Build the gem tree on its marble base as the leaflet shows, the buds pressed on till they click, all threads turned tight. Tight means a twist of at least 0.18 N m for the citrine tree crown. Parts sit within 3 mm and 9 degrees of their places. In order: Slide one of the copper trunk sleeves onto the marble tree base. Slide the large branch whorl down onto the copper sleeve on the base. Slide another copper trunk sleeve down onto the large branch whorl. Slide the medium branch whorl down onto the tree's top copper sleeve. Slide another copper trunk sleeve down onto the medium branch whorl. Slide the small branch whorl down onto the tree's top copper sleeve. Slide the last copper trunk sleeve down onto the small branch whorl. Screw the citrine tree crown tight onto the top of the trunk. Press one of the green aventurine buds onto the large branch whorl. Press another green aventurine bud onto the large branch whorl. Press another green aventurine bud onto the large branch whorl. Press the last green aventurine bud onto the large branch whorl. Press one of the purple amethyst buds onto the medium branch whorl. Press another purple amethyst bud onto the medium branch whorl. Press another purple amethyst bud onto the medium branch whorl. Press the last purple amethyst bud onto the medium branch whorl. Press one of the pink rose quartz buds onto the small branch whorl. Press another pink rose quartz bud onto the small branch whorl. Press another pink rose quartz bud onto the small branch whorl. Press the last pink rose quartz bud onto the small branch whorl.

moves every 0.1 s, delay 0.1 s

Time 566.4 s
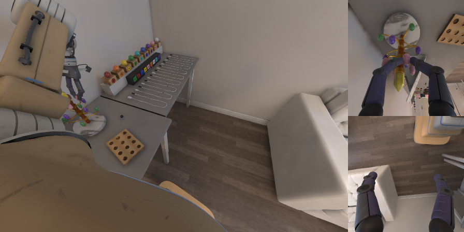C551 R621570245500600500415500553126t500426646i500574647e612486191 L380592357482593467588500453011t500516645i500488646e425514333 E532550

L500500499t500485494i500524488
L500505499t500476488i500535478
L500509498t500472485i500540472
L500508498t500472485i500540472
L500506499
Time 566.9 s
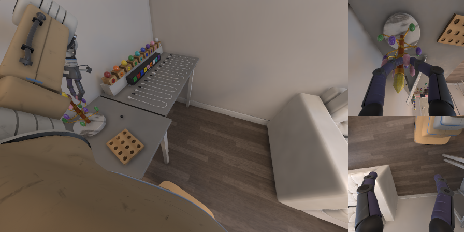C551 R621570245500600500415500553126t500426646i500574647e612487191 L380593357482593467588501453009t500514644i500488646e424515334 E532550

L500501499
L500496499
L500496498
L500496498
hold
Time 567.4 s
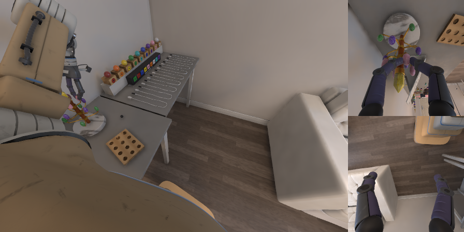C551 R621569245500600500415500553126t500426646i500574647e612486191 L380593357483593467588500453009t500514644i500488646e425514333 E532550

hold
Lt500485494i500523489
Lt500500499i500501500
Lt500502500i500498500
Lt500504500i500496500
Lt500507500i500491499
Lt500508501i500490500
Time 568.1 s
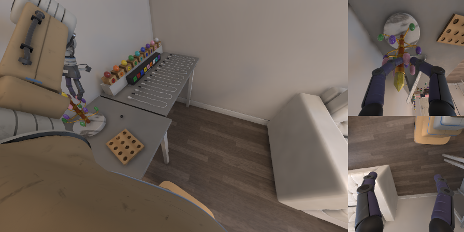C551 R621569245500600500415500553126t500426646i500574647e612486191 L380592357482593467588500453017t500518645i500485646e425514333 E532550

Lt500503501i500493500
hold
Lt500499500
hold
hold
L501495498
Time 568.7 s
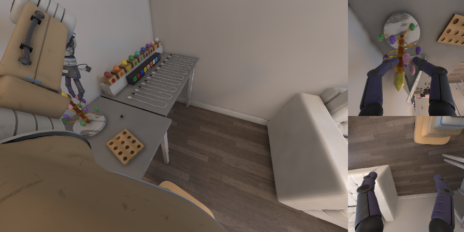C551 R621569245500600500415500553126t500426646i500574647e612486191 L380592357483593467588500453029t500523646i500477646e425514333 E532550

L501490498
L504480497
L508471494
L514462490e515472491
L518457485500499500500e521466487
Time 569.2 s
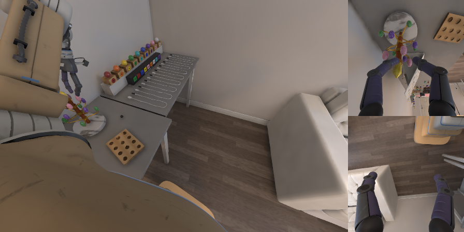C551 R621569245500600500415500553126t500426646i500574647e613486191 L385578355483593468588500453029t500523646i500477646e429505331 E532550

L521456478e526466485
L521459473499499500500e529468483
L520462467e532472481
L518464463e534475479
L515470465499501500500e530480480
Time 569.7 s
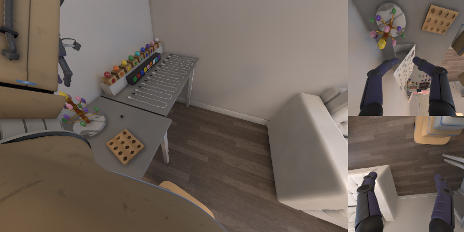C551 R621570245500600500415500553126t500426646i500574647e612486191 L394559341483593468589501454029t500523646i500477646e446489321 E532550

L512476468
L508483475
L504490484
L501495492
hold
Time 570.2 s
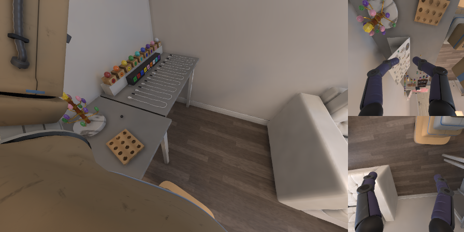C551 R621570245500600500415500553126t500426646i500574647e612487191 L398551330482593467588500453029t500523646i500477646e455485315 E532550

hold
hold
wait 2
L499500499
L498500499
hold
